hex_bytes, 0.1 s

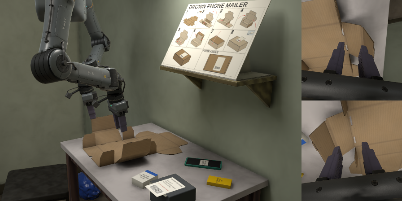R -128 452 1267, 14 99 9, -50 0 87, 40. L -289 462 1471, 18 98 9, -19 -6 98, 30. Base. Camera 616, 0 25 97, 100 0 0

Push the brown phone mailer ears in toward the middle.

7C68D986D8018587F23A787478583281B80BA06FFF800800800
